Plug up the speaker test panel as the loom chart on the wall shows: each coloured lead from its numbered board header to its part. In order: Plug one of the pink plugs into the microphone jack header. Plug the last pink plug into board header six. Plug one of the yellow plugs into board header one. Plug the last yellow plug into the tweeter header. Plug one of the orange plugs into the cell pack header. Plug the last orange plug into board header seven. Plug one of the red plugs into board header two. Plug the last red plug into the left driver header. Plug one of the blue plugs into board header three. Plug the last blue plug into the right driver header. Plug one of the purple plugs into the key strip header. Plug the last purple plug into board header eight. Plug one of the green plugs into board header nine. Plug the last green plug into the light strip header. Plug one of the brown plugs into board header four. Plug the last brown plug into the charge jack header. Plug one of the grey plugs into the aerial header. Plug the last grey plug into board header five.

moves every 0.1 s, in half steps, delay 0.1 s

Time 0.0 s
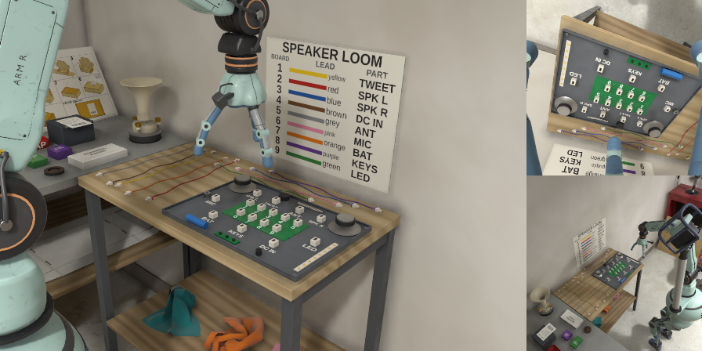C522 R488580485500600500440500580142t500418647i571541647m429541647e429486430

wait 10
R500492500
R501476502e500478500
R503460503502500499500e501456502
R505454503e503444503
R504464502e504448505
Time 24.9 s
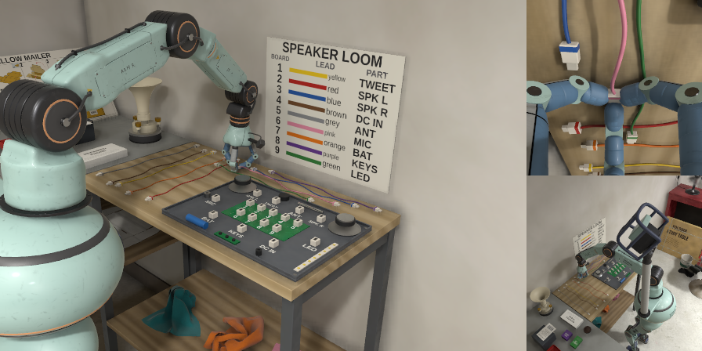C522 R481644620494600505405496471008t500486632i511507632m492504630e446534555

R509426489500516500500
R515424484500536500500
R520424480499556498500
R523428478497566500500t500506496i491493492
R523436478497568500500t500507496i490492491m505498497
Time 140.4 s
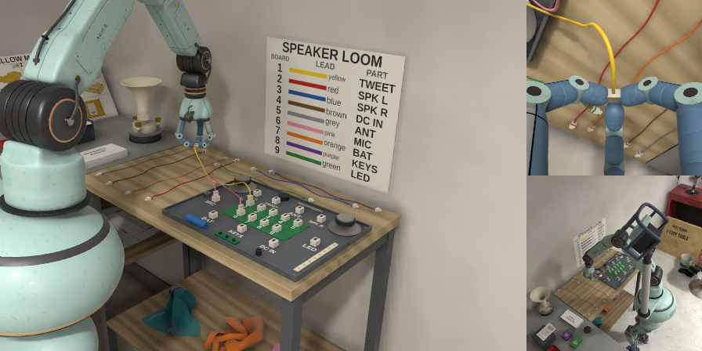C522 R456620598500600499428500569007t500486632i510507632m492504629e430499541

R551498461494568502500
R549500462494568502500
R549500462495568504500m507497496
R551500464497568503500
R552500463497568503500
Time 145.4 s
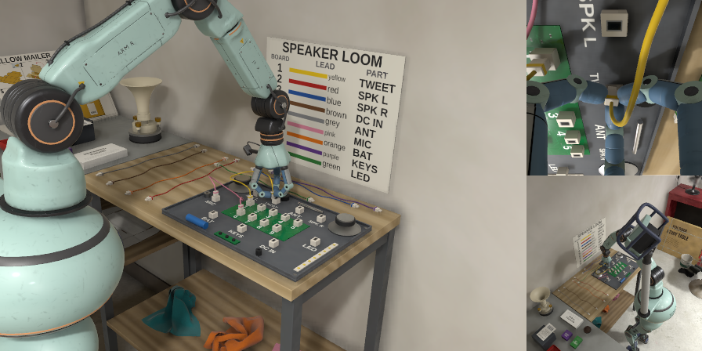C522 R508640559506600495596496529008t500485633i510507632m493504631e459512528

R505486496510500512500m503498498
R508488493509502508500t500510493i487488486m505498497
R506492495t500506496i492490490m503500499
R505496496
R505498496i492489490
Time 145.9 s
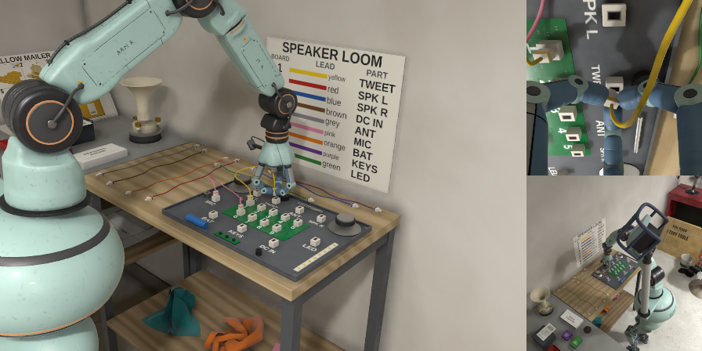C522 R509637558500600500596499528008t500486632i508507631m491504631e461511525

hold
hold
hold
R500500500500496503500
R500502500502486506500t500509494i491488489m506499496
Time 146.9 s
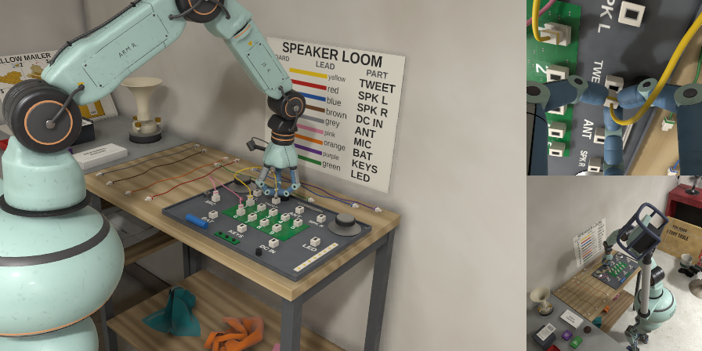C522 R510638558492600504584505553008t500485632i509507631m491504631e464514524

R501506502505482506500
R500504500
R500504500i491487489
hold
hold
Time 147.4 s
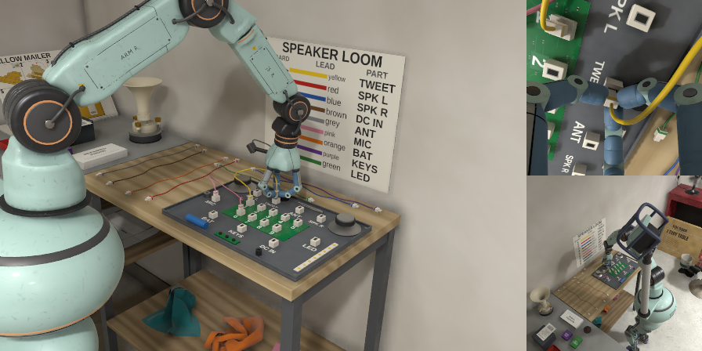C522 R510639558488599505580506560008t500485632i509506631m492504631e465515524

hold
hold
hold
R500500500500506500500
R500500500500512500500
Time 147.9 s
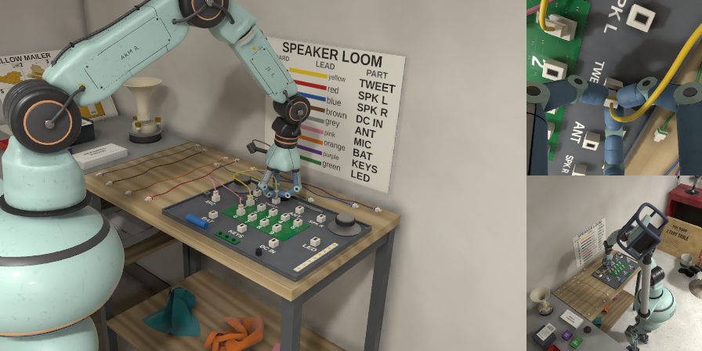C522 R510639558489599506581506559007t500485632i510506631m492505631e465515524

R500502500500510500500
R501504502500508500500
hold
R500506500t500510493m507497495
R502508499t500511492i488487487m509496494
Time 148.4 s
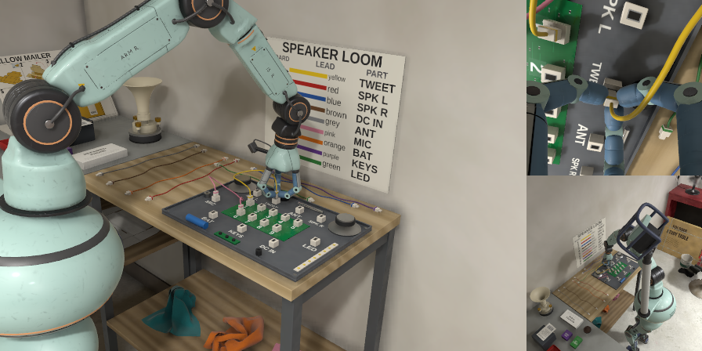C522 R510640558489599506584506554008t500485632i510506631m492505631e465515524

R502510499t500513491i486486486m510495492
R502512499i485486485m510495492
R500512497
R502512499i485487485m510495493
R502514499
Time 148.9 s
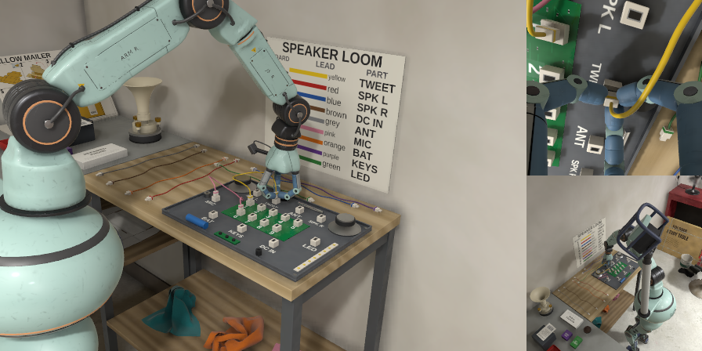C522 R510641558489599506584506553008t500485632i511505631m493504630e466516524

hold
R500514497
hold
R502512499
hold
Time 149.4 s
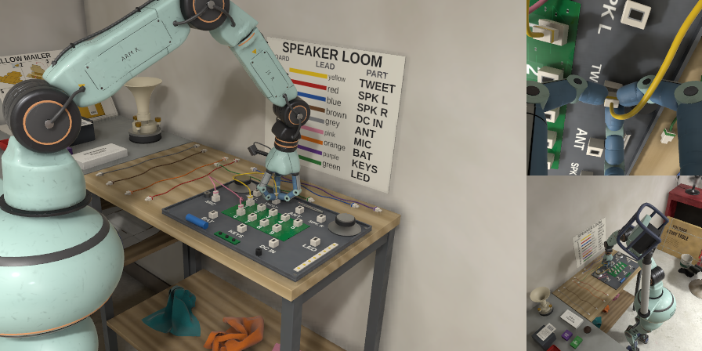C522 R510641558489599506584506553008t500485632i511505631m493505630e466516524

hold
R502506499t500507496i491493494m505497497
R500504497502500499500t500499500i499500500m501500500
Rt500498500i502501500m498501500
Rt500495500i504502500m496502500
R500500500t500494500i506503500m491505501
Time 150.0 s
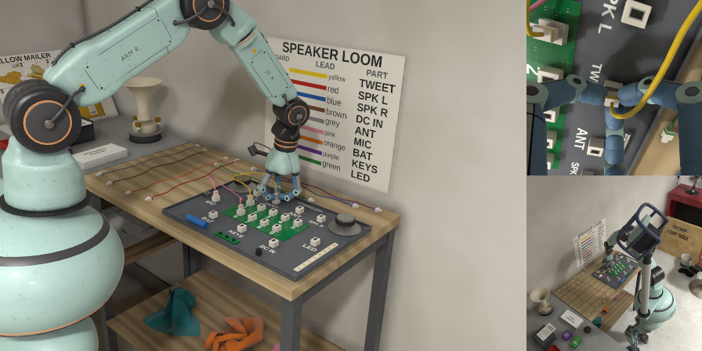C522 R510642558490599507584505553010t500484631i512507631m493505630e466516524

R500492500t500494501i506503501m491505502
R500482500t500498501
R500474500t500501501
R500462500500502500500i500501501m498501501
R496450501500506500500
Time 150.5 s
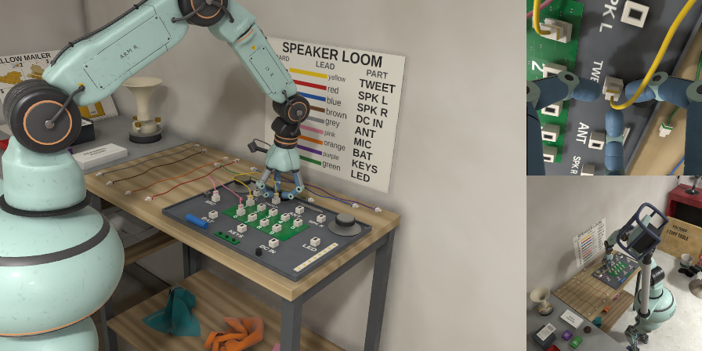C522 R510637558490599507585505553025t500479633i518510632m483510632e464512522

R479430503499520498500
R456418507497536497500
R424430513495548497500
R398456517495552497500
R384476519495556497500
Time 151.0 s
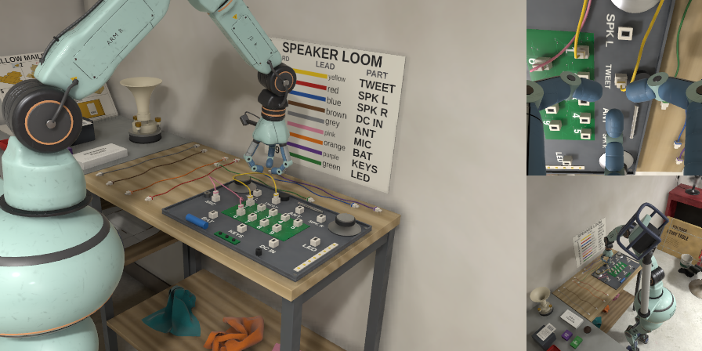C522 R497619560495600507597503525025t500479633i518511633m483510632e448495520

R380488520496556498500
R378494521494556500500
R378496521494556500500
R378496521494558500500
R380496520494558502500
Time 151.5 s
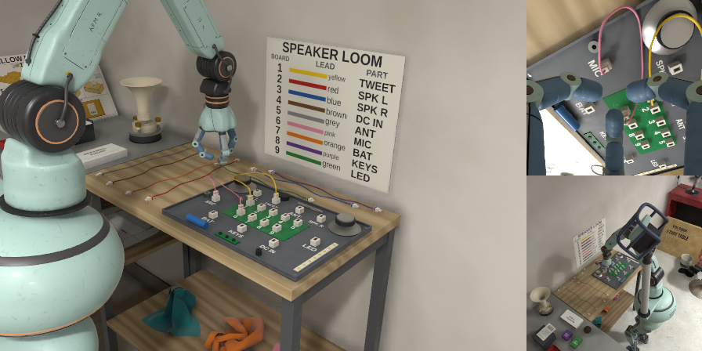C522 R465617565501600503596500473025t500479633i518511633m483510632e430485521

R377496520494558502500
R381498519494556502500
R380506520494558502500
R381520521495558504500
R391544518494558505500
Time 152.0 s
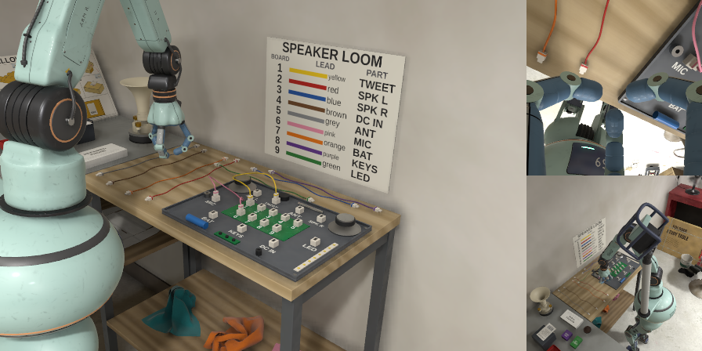C522 R431617570501600497568497427025t500479633i518511633m483510632e416483526

R405566516495556507500
R427582513497548505500
R451586508498538504500
R473570505498522504500
R484546503500510503500
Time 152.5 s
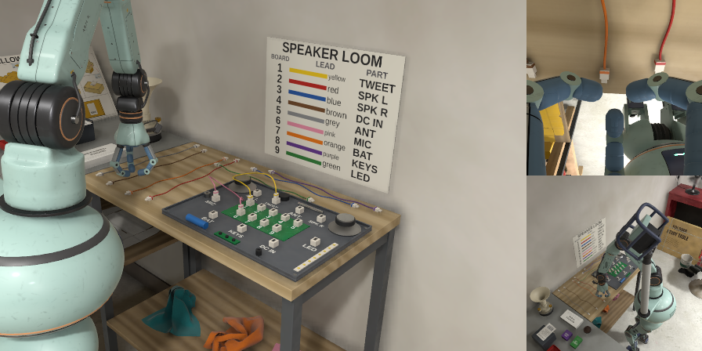C522 R411636572496600493532495405025t500479633i517511633m483510632e412495543

R493524501
hold
hold
hold
R500506500
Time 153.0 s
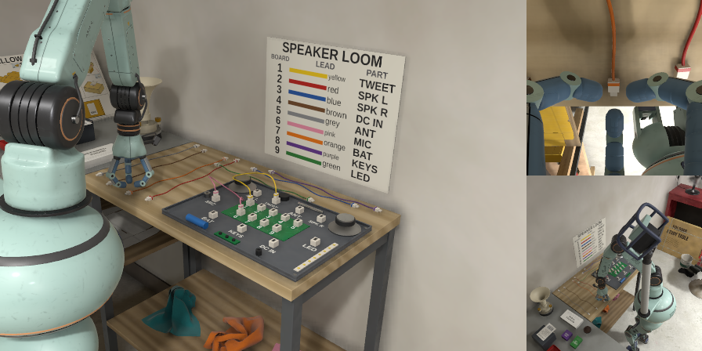C522 R409640573495600494530495405025t500479633i517511633m483510632e412497545

R500514500
R501522502
R501524502503500500500
R500518500
R499510498
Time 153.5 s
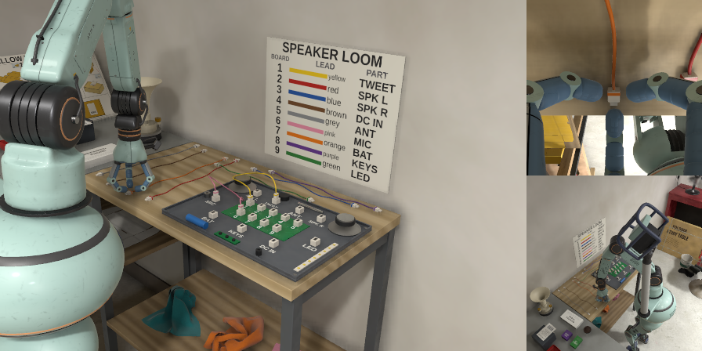C522 R409645573495600495530496405025t500479633i517511633m483510632e413501549

R500504500
R500502500
R500502500
R500504500
Rm499500501
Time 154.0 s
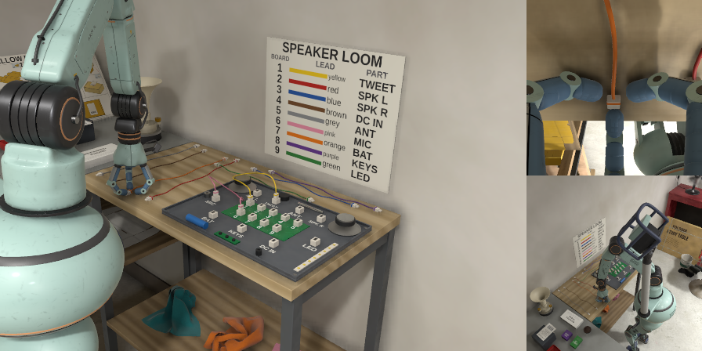C522 R409646573495600495530497405025t500479633i517511633m483510632e413501549

hold
hold
Rm499500502
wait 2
Rt500505500i496497500m503498501
hold
Rt500505500i496497500m504498501
R501504502t500504500i496497500m504498501
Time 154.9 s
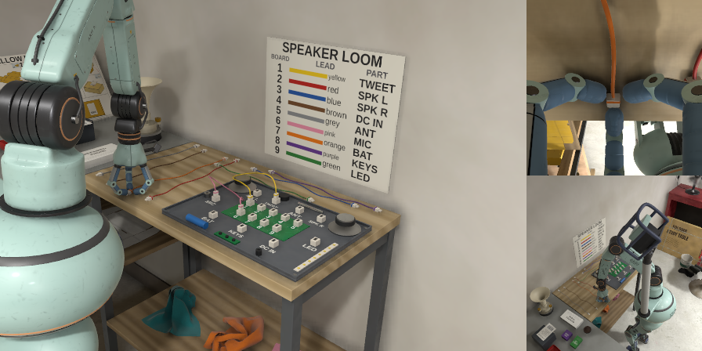C522 R409646573495600495530497405017t500484633i514508633m485509632e413501549

Rt500504500i496498500m503498501
Rt500499500i495498500m503498501
Ri500500499m504498500
Ri500500499
hold
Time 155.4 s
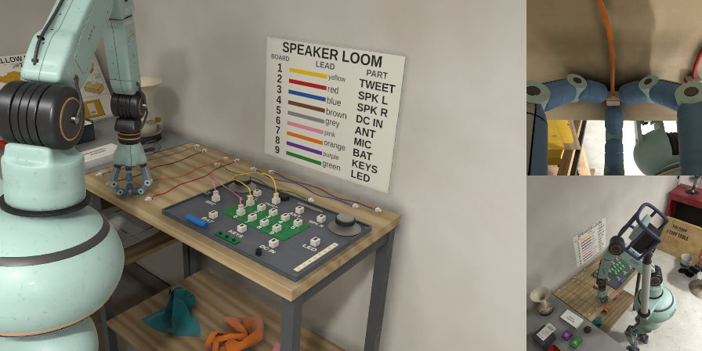C522 R409646573495600495530497405014t500484633i512507633m487507632e413501549

Rm504498501
hold
Rt500505498i495497497m502498499
Rt500509495i490494493m506496496
Rt500511492i486492489m509494492
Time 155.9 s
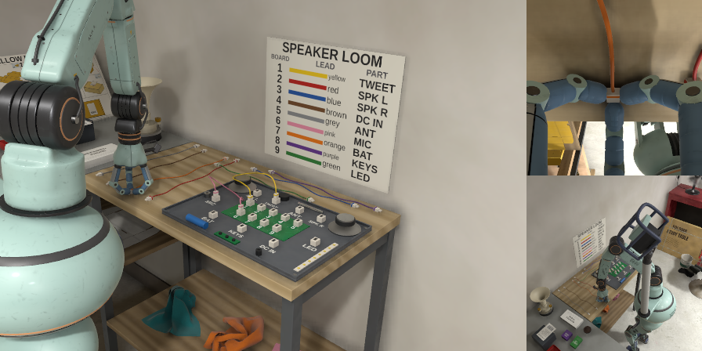C522 R409646573495600495530497405009t500486633i511507632m491505630e413501549

Rt500510493
Rt500509494m508496494
Ri488491490m508496495
hold
hold
R500486500
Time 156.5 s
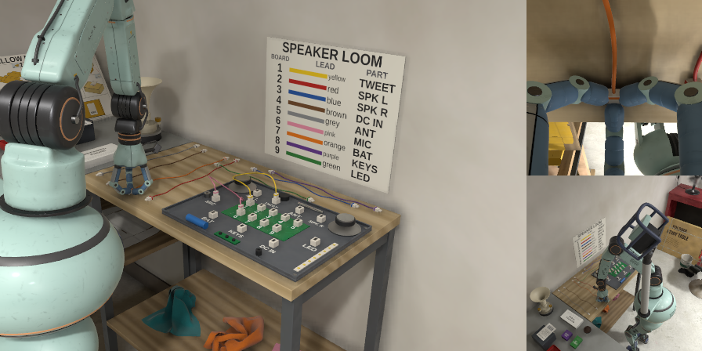C522 R409646573495600495530497405007t500487632i510507632m492505629e413501549

R501466502t500507495i490492491m506497497
R505446503500498500500t500505497i492493493m504498499
R509430508500492500500
R520414514499478498500m504498498
R531404523499462498500t500507495i490492491m505498496
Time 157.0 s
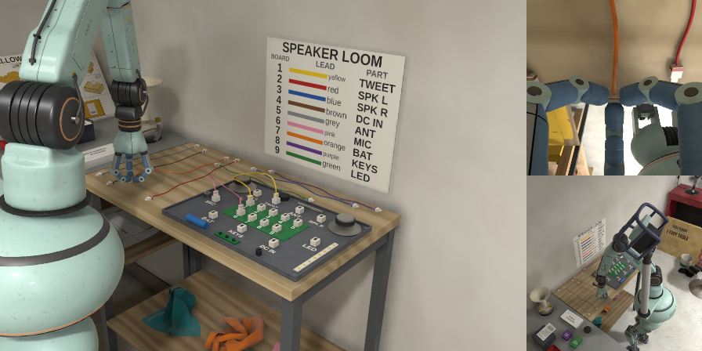C522 R411633574495600495534497406008t500486632i511507632m492505630e412491538

R540396531502450499500t500508495i489491490m507497495
R546396534502444499500t500509494i488490488m508497494
R553398539502442499500i488490489
R556402544502442499500m507497495
R563408548502442499500
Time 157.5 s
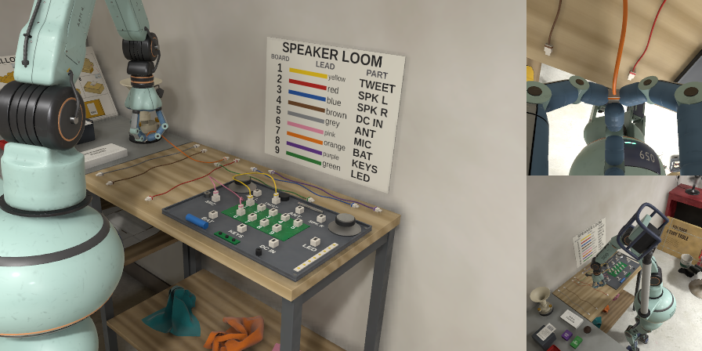C522 R423605583499600496575498433007t500487632i511507632m492505629e413482524

R569414552502442499500
R573422553502442499500
R577426558503442500500
R581434562503442500500
R585440564503442500500
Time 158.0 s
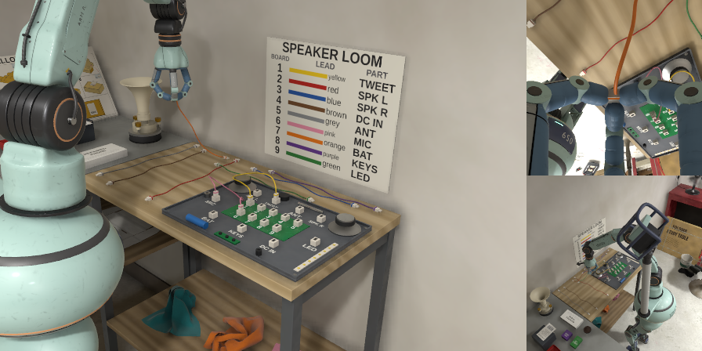C522 R443582598500600498598499483007t500487632i511507632m492505629e418484526

R585444564502444499500
R583444563502448499500
R575442556501464502500i488489488m507497496
R566442549501480502500
R548444537502490499500
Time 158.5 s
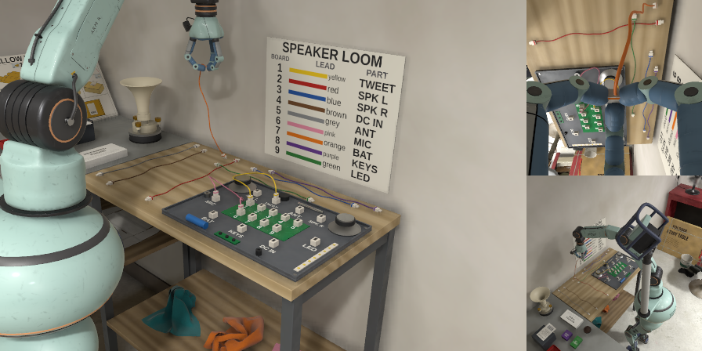C522 R465565615500600500596500527007t500486632i511506632m492505629e428496538

R531446523
R513456512
R496470501
R462486480t500507496i489490490m505499498
R426494458t500505496i491492491m502500499
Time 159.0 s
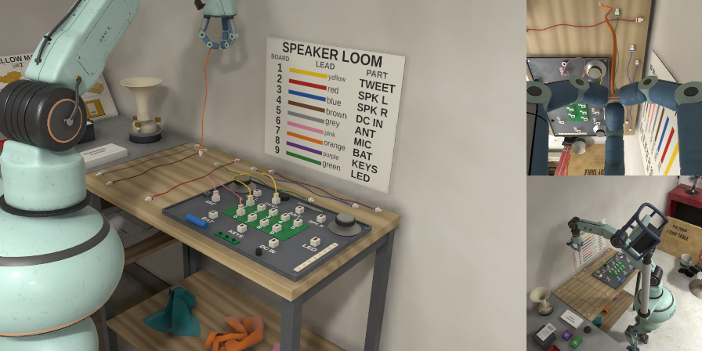C522 R469553618500600500596500529007t500486632i511506632m493505630e429497539

R409498447t500506496i490491490m503500499
R407498445t500507496i489490489m505499498
R409498447t500508495i488489488m506498497
R410498448t500509494i487489487m507498496
R409498447
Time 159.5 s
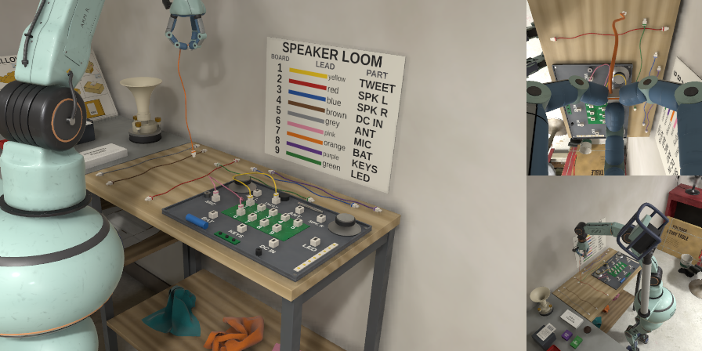C522 R445553604501600501596499529007t500486632i511506632m493505630e415480521

R409498447i488489487m506498496
R412498447
R414498450
R429498458
R448498471
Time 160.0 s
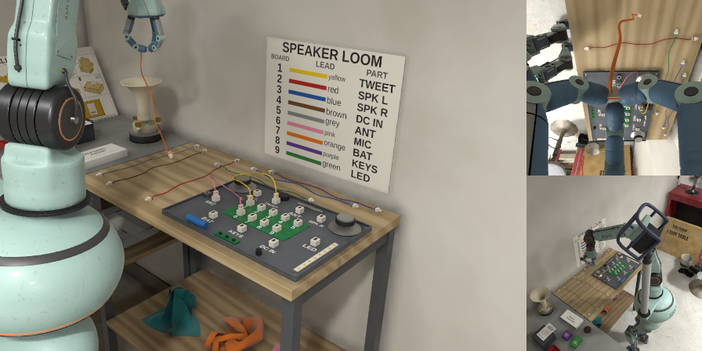C522 R421553589501600501596499529007t500486632i511506632m493505629e406473504

R475500487
R493500498t500507496i489490489m503499499
Rt500506497i491491491m501501501
R500500500i490491490
Rm501501500
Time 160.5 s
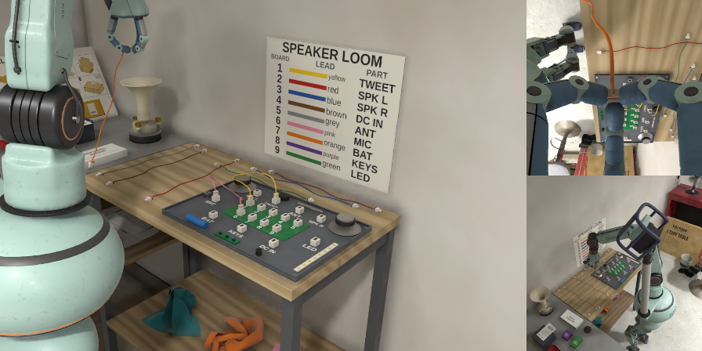C522 R416553587501600500596499529008t500486632i511506632m493505630e405472502

R502510499i490490489
R505524496
R512538490
R521550482
R535554467
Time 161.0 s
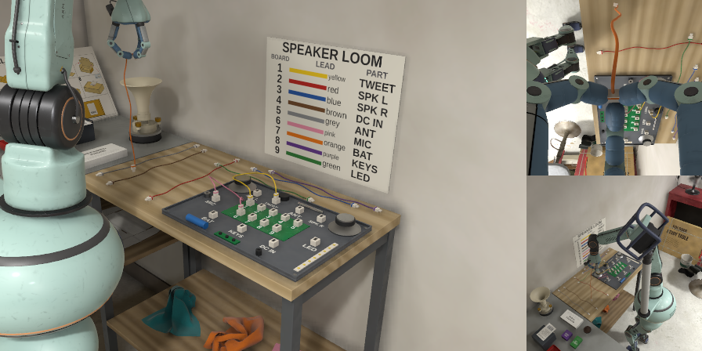C522 R418559585500600500596500529008t500486632i511506632m493505630e406472503

R549552452t500507496i489489488m502499500
R558546445t501508495i488489487m504498499
R562542441t501509494i486488485m505498497
R564544439i487488486
R562546441
